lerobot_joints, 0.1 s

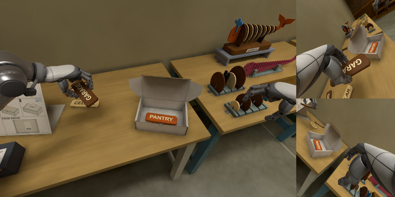R joints 11 45 14 135 71 -85 -1, 523 -328 239, 19 17 -97, 74 62 25, 75, tips 11 5 134, 26 97 136, 7 96 136, -10 43 71. L joints 6 61 6 135 74 -67 4, 523 331 237, 19 -17 -97, -74 62 -25, 46, tips 13 -17 134, 26 -79 136, 7 -80 135, -11 -47 60. Torso joints 780. Base. Head 8 46. Camera 134 12 639, 69 10 -72, 14 -99 0
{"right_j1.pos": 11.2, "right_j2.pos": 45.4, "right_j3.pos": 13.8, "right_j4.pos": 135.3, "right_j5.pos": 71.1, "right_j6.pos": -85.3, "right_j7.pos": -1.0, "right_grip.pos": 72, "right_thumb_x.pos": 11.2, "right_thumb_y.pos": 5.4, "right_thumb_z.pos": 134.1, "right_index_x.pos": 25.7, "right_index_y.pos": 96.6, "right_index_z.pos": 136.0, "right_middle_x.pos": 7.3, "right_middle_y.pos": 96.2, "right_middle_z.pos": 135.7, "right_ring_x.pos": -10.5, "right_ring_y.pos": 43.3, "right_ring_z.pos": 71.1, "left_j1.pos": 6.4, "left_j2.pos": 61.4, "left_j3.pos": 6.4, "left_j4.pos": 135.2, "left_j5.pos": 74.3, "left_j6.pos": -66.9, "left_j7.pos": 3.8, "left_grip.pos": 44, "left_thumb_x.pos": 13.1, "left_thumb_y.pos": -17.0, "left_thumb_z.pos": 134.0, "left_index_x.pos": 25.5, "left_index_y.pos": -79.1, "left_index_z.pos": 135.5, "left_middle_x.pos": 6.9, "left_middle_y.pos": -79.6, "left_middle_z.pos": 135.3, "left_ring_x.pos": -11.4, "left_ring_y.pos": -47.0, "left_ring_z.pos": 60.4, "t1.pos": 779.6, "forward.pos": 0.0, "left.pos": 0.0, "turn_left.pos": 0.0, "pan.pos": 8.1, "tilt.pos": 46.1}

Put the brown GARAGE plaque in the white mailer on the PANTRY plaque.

{"right_j1.pos": 11.1, "right_j2.pos": 45.4, "right_j3.pos": 13.8, "right_j4.pos": 135.3, "right_j5.pos": 71.1, "right_j6.pos": -85.3, "right_j7.pos": -1.0, "right_grip.pos": 72, "right_thumb_x.pos": 10.8, "right_thumb_y.pos": 5.8, "right_thumb_z.pos": 134.1, "right_index_x.pos": 25.7, "right_index_y.pos": 96.8, "right_index_z.pos": 136.0, "right_middle_x.pos": 7.3, "right_middle_y.pos": 96.4, "right_middle_z.pos": 135.7, "right_ring_x.pos": -10.5, "right_ring_y.pos": 44.0, "right_ring_z.pos": 70.3, "left_j1.pos": 6.4, "left_j2.pos": 60.9, "left_j3.pos": 5.5, "left_j4.pos": 136.4, "left_j5.pos": 72.0, "left_j6.pos": -67.1, "left_j7.pos": 6.0, "left_grip.pos": 30, "left_thumb_x.pos": 14.1, "left_thumb_y.pos": -42.0, "left_thumb_z.pos": 129.0, "left_index_x.pos": 24.7, "left_index_y.pos": -67.7, "left_index_z.pos": 133.5, "left_middle_x.pos": 6.0, "left_middle_y.pos": -68.2, "left_middle_z.pos": 132.2, "left_ring_x.pos": -11.6, "left_ring_y.pos": -46.1, "left_ring_z.pos": 60.3, "t1.pos": 779.6, "forward.pos": 0.0, "left.pos": 0.3, "turn_left.pos": 0.0, "pan.pos": 8.0, "tilt.pos": 46.0}
